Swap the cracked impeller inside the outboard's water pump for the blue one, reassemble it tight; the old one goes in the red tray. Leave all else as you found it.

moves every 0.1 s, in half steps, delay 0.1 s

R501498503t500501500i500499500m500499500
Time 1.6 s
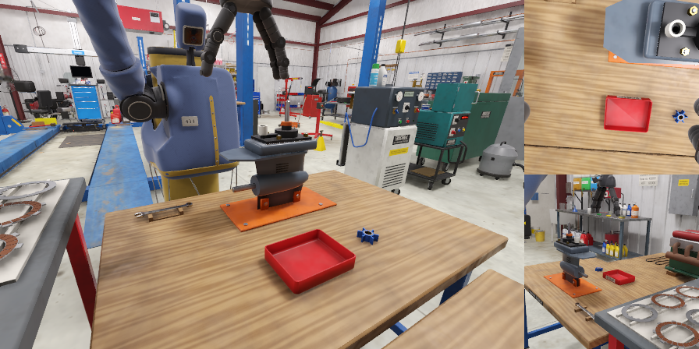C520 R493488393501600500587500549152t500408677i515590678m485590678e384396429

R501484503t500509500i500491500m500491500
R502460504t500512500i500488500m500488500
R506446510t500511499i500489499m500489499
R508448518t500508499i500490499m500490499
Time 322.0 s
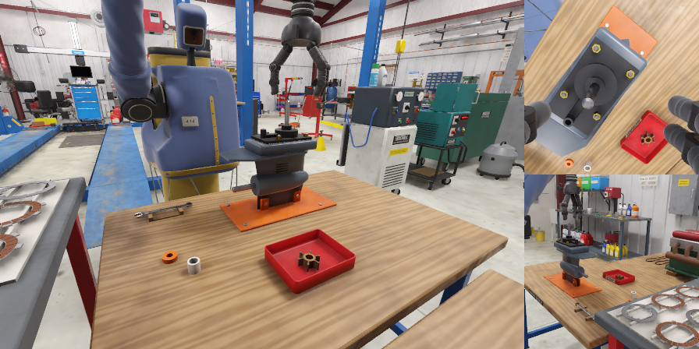C520 R527496435500600500588500453110t500430677i515562678m485563678e415402429

R446502433500490500500t500508500i500488500m500488500e449500476
R434522421500486500500t500509499i500488498m500488498e442508465
R432536420500482500500t500509500i500488493m500488493e440514459
R433544423499480502500t500510500i500488487m500488487e445518460
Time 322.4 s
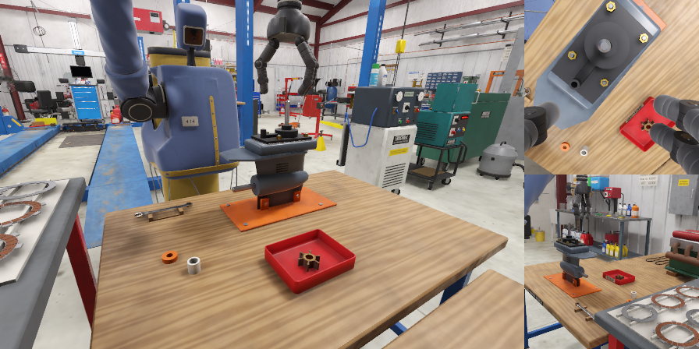C520 R516498420500600501592500461086t500439677i515548677m485548677e405401426

R437548425497480501500t500510500i500488485m500488485e449520460
R438552426497478501500t500509498i500489489m500489489e450522462
R438556426500476500500t500511490i500497494m500497494e450530458
R440558427500476500500t500512485i500498498m500498498e452538450
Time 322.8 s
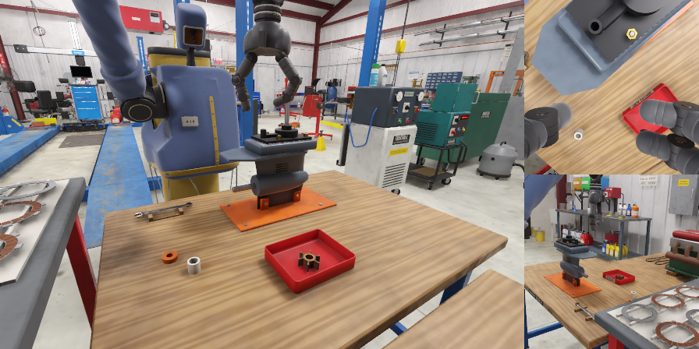C520 R501511402500600500598500478055t500454674i515532660m485532660e390407416

R440562427499476502500t500513485i500498500m500498500
R441566430497476501500t500510491i500500501m500500501
R443568433498476499500t500501503i500498500m500498500
R445570434500476500500t500495505e462534465
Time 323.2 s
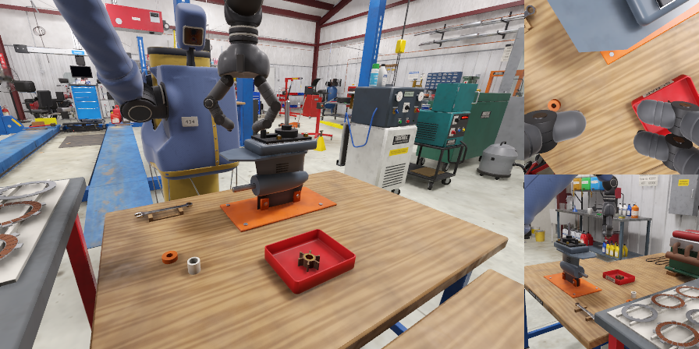C520 R488525386500600500600500496042t500467661i515531660m485531660e380414406

R447572435500476500500t500500498e470536464
R449574436497476501500t500504495e467548456
R450580442497476501500e464570443
R452584443498478499500t500503499e464580438
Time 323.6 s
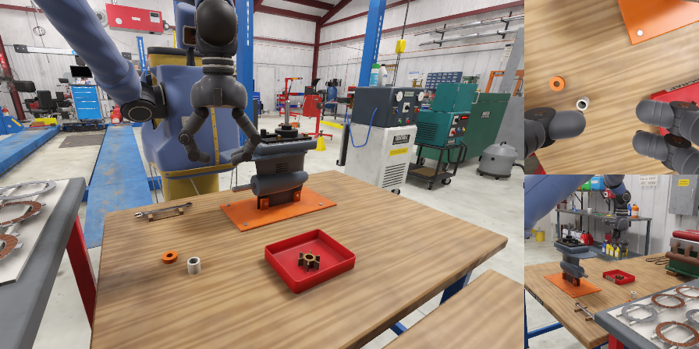C520 R479539374500600500599500511041t500467659i515530660m485530660e375420401

R454588447500478500500
R460590452500480500500e473572450
R465594460497482501500e477582448
R470596464497484501500e482578455
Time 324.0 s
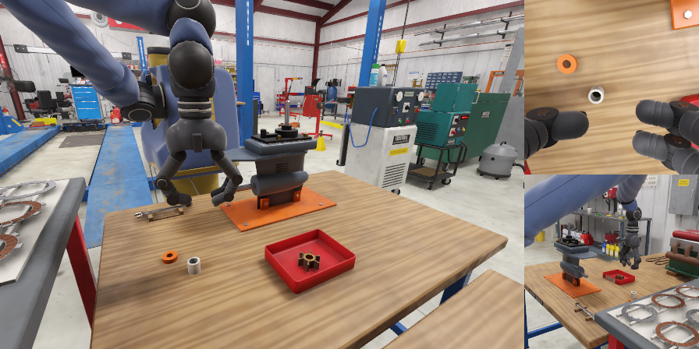C520 R469558363500600501596500526039t500469659i515530660m485530660e369435390

R479590477498486499500e488568464
R488576489498490499500e489574462
R495554497e493562468
R498538499500498500500
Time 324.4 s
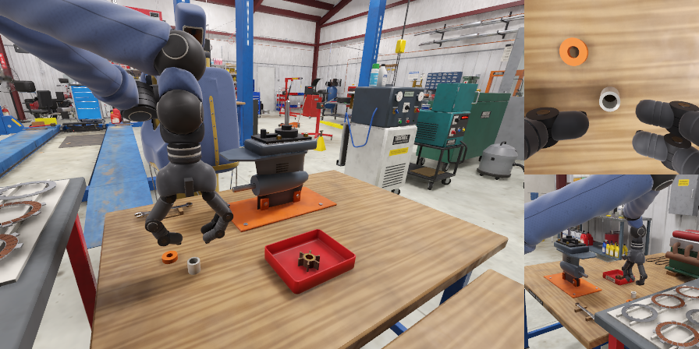C520 R465577357500600500594500535038t500469659i515530660m485530660e365453380

R501518503
hold
hold
hold
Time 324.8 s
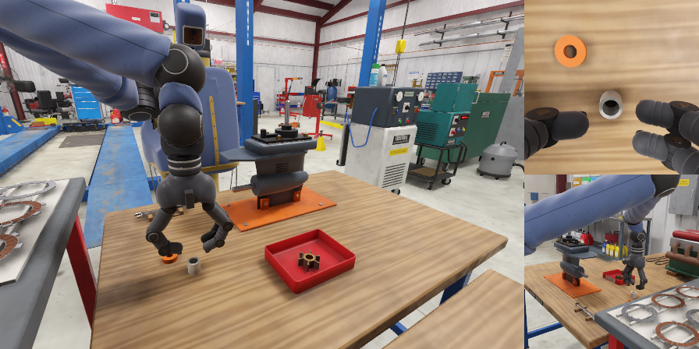C520 R465580357500600500594500535038t500469659i515530660m485530660e365455379

hold
hold
R502496501
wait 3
R497514501
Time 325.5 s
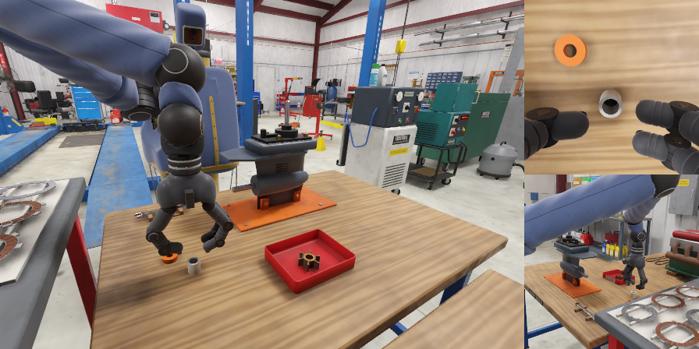C520 R465580357500600500594500535038t500469659i515530660m485530660e365455379

R493532501
R493544501
R497542501
R501532503
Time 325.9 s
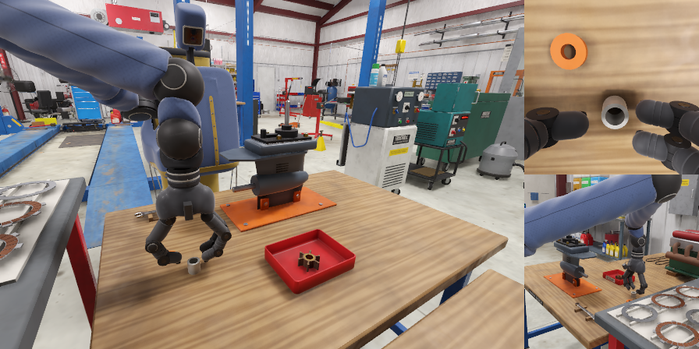C520 R464588357500600500594500535038t500469659i515530660m485530660e366460377

R501522503e507512495
R501510503e505504498
R501500503e501504498
R501496503498500499500
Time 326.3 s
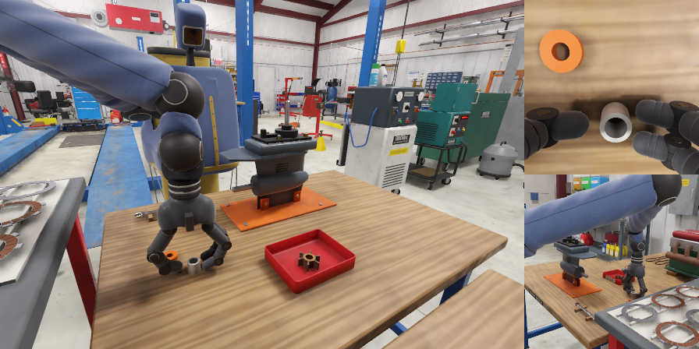C520 R464592357500600500594500535038t500469659i515530660m485530660e367461376

hold
hold
Rt500504500i500496500m500496500
Rt500505500i500495500m500495500
Ri500495500m500495500
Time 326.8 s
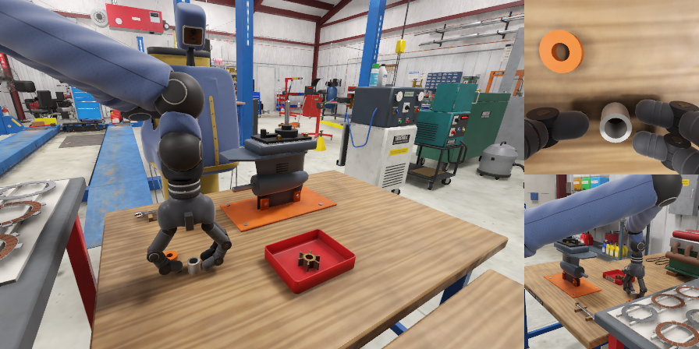C520 R464592357500600500594500535035t500471659i515528660m485528660e366461376

Rt500503499i500495500m500495500
Rt500503499i500495500m500495500
Rt500503500i500495500m500495500
Rt500503500i500495500m500495500
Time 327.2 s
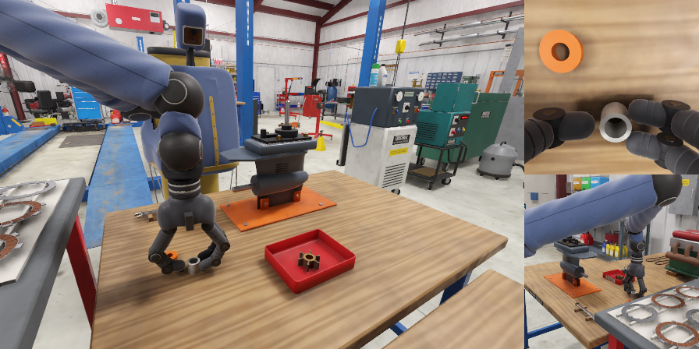C520 R464591357500600500594500535024t500475658i515522660m485522660e366461376

Rt500503500i500495500m500495500
Rt500504500i500495500m500495500
Rt500499500i500501500m500495500
Rt500501499i500499499m500499499
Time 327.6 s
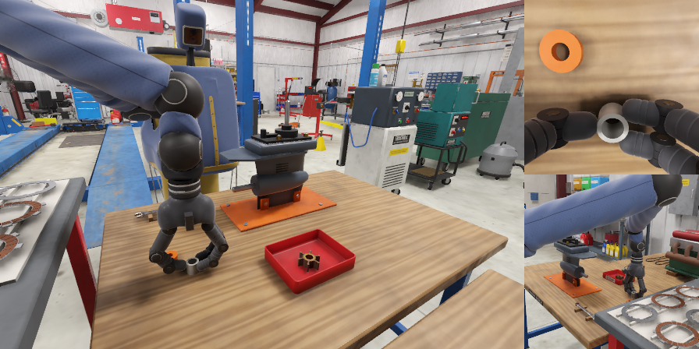C520 R464591357500600500594500535018t500477659i515518660m485517660e366461376

Rt500504497i500497498m500498498
R501496503
R501480503t500503499
R501460503500498500500t500503499
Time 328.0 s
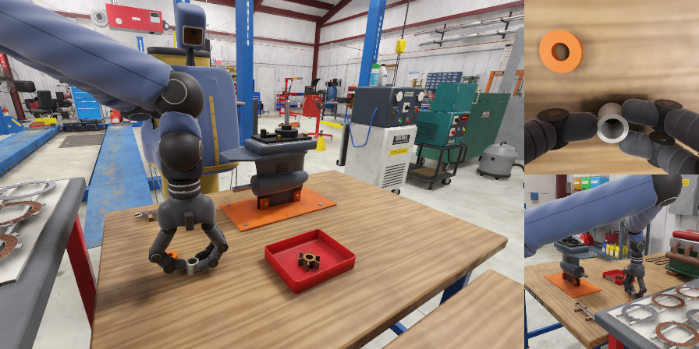C520 R464591357500600500594500535017t500478658i515518660m485517660e366460377

R501430503500494500500m500497499
R502410505499486502500t500504499i500496499m500496499e494454522
R505400512499466502500m500496498e500440528
R511406522502444501500t500505498i500495498m500495497e504440530
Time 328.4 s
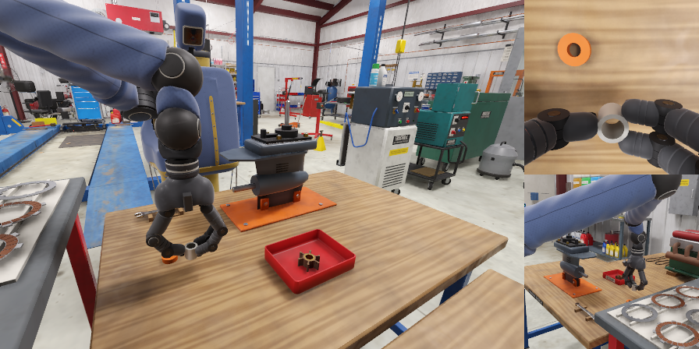C520 R464579357500600499592500540017t500478658i515517660m485517660e364454379

R514418528502432501500t500506498e507444529
R515430531502428501500e510450527
R515438534500428500500e511454525
R516444537500430500500m500494497e513458526
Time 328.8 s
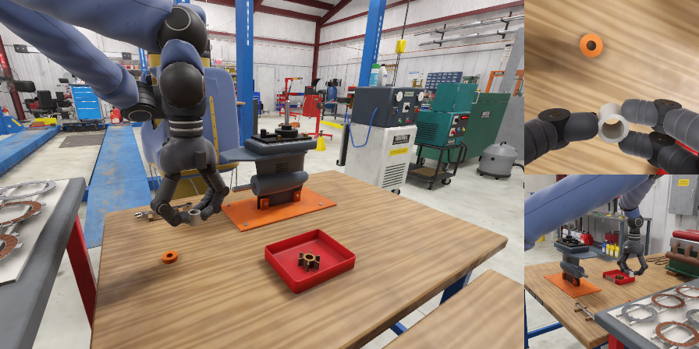C520 R467560363500600500560500580016t500478658i515517660m485517660e365439387

R518450538502430501500e514462524
R518452538502430501500e514464524
R518454538500430500500e514464524
R518458538500430500500e513464526
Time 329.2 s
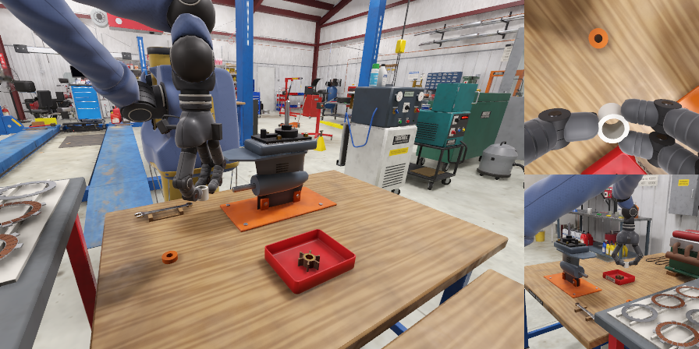C520 R470550370500600500513500599016t500478658i515517660m485517660e368430393

R518460538500428500500e514466524
R516462537502428501500e513468526
R518462538502430501500e513468526
R518464538501430498500e511474522
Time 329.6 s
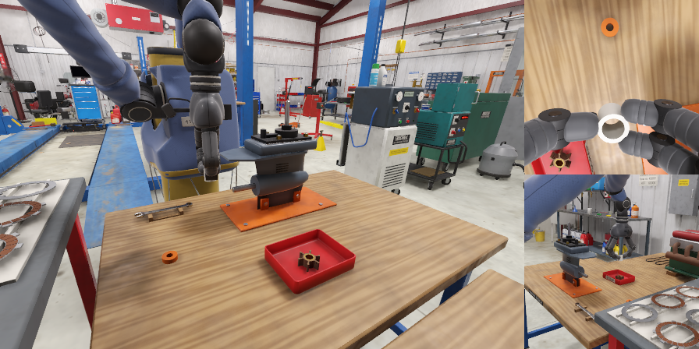C520 R474543378500600500462500593016t500478658i515517660m485517660e371422399

R518466538501430498500e505494503
R518466538500430500500e504500500
R518468538502430501500e512488511
R519466540502430501500e514474524
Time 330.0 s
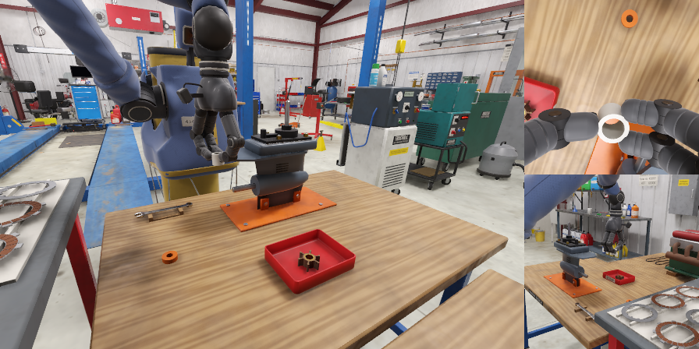C520 R477537384500600499426501568016t500478658i515517660m485517660e371420401

R519466543500430500500e513470526
R519468543500430500500e513472526
R519470540502430501500e515472527
R519472540503430499500e514474528
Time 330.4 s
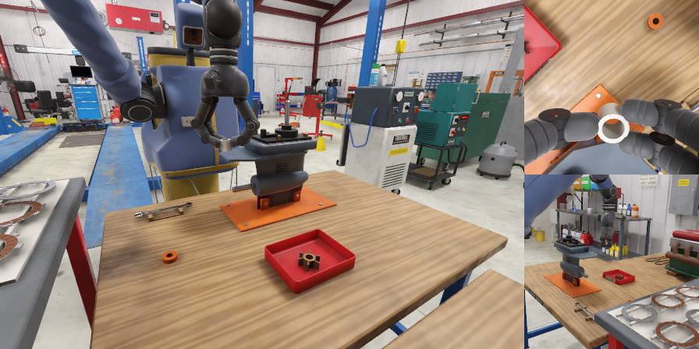C520 R481530392500600499403500523016t500478658i515517660m485517660e374414407

R521470544503430499500
R521470544500430500500
R522470547500430500500
R524472548501428498500
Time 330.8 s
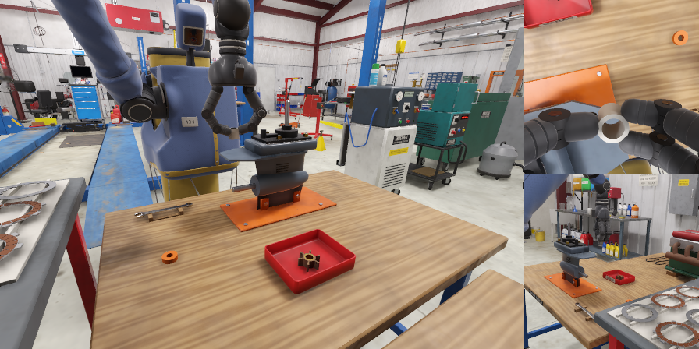C520 R485525401500600500404500472016t500478658i515517660m485517660e378407414

R523472550503428499500e515472534
R523472552502430501500
R526472556500430500500
R529474562501430498500
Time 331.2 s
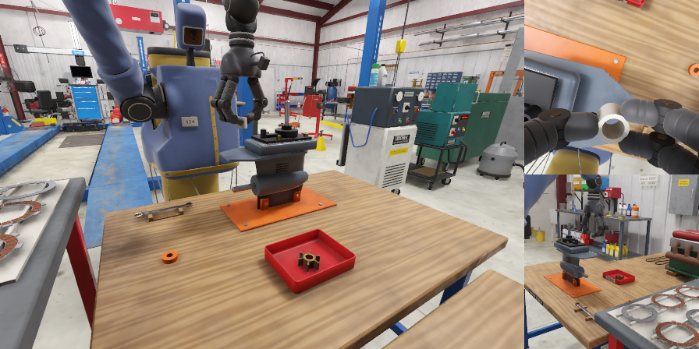C520 R490518412499600500435499424016t500479658i515517660m485517660e383399424

R532478566501432498500
R532486569502434501500e528478536
R527504559502446501500e529486526
R521518544500460500500
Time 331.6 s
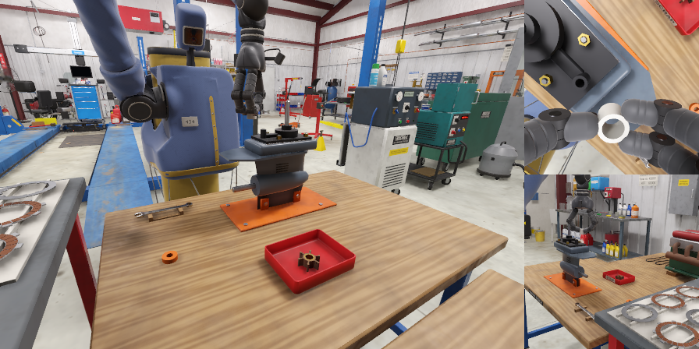C520 R496515424500600500473499404016t500479658i515517660m485517660e387396430

R511528522501478498500
R502528508
R501516503503498499500
hold
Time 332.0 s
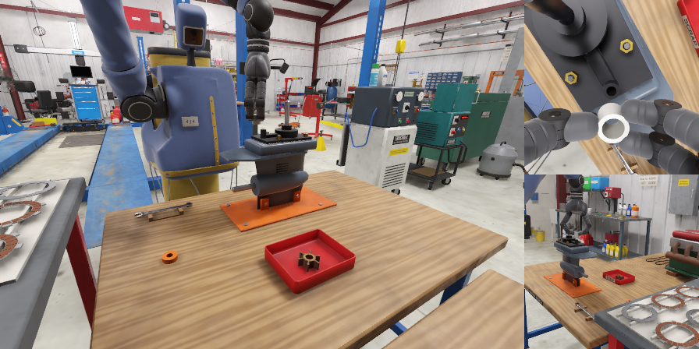C520 R498520429500600500492500400016t500479658i515517660m485517660e390396430

hold
hold
R511504501498500487500
R520510502497500477500
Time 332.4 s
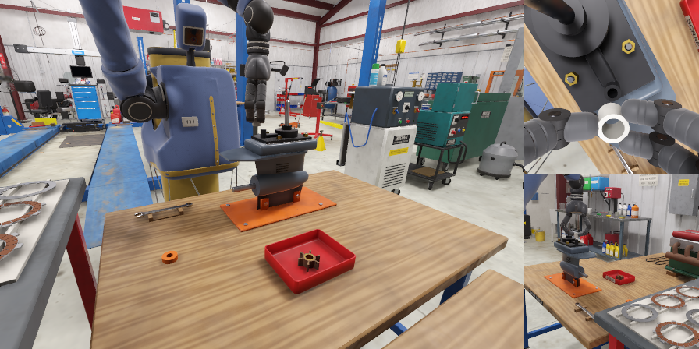C520 R499521429500600500493500400016t500479658i515517660m485517660e391396430

R515510502498500471500t500504499i500494497
R510508503498500471500
R504506505497500480500
R502506504
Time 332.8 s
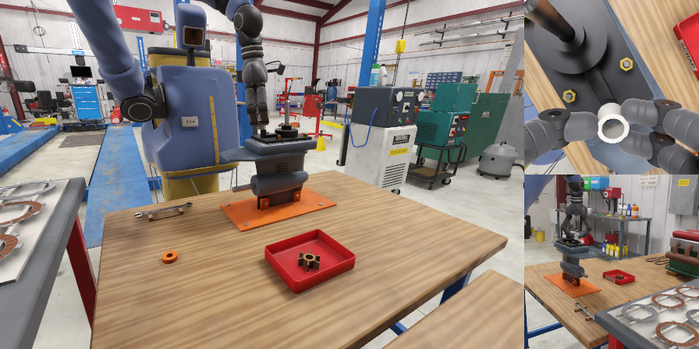C520 R502523429518598499493500400016t500478658i515517660m485517660e381401422

R502506504
R502504504
R503504502501500503500
R505504503502500505500
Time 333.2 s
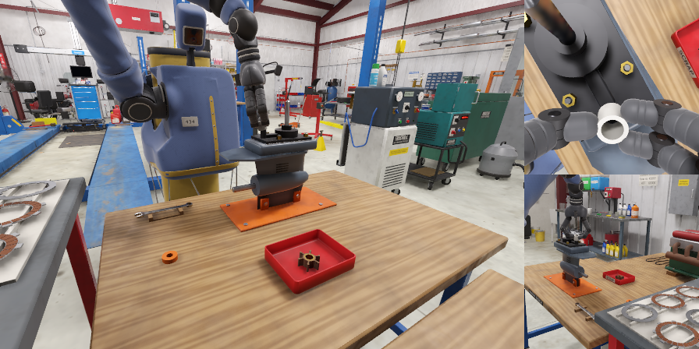C520 R503524429521598498492499400016t500478658i515517660m485517660e380402421

R505506503500500512500
R505504503502500517500
R503502502501500519500
R503500502501500519500
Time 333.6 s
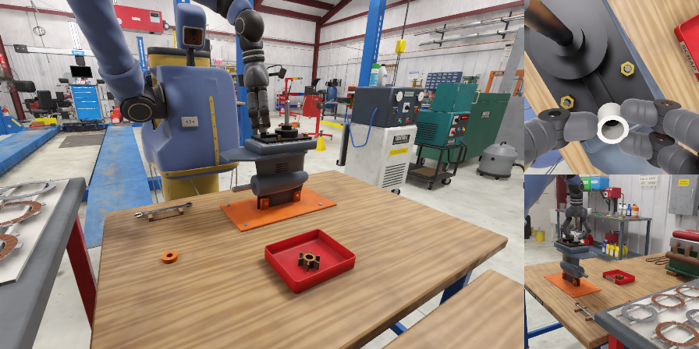C520 R503526429514599499493500400016t500478658i515517660m485517660e386401422

R501500503
hold
R498498503499500502500
hold
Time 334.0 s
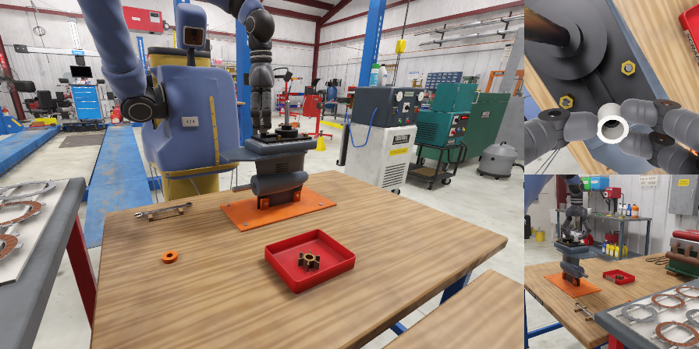C520 R503526429506600499493500400016t500478658i515517660m485517660e392400425

hold
R501502503502500505500
R501508503501500510500e533496512
R501510503500500509500
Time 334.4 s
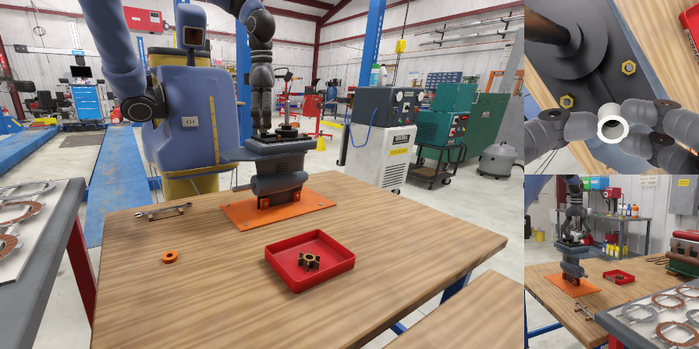C520 R503526429504600500493500400016t500478658i515517660m485517660e394399426

R500508504
R499504502
hold
hold
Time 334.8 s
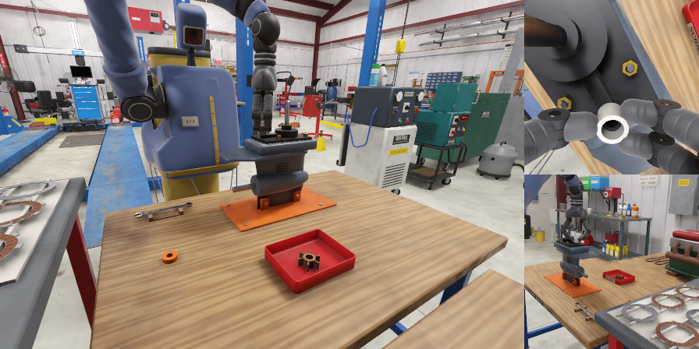C520 R503528429500600499493499400016t500478658i515516660m485517660e397399428

R501498503
hold
hold
hold
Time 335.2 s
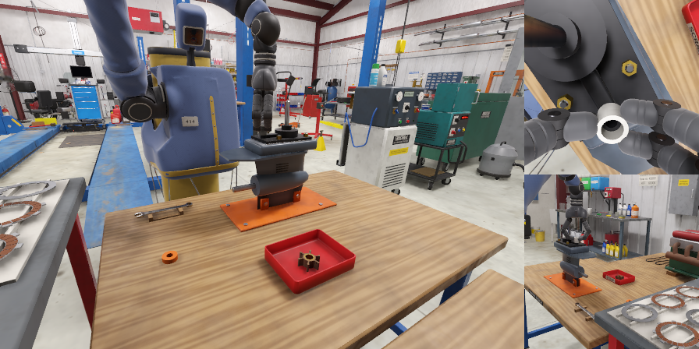C520 R503528429500600499493499400016t500478658i515516660m485517660e397399428

R501498503
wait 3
Ri500496498
Rt500502499i500498499m500497498
Rt500499500i500501500m500501500
Rt500498500i500502500m500502500
Rt500497500i500503500m500503500
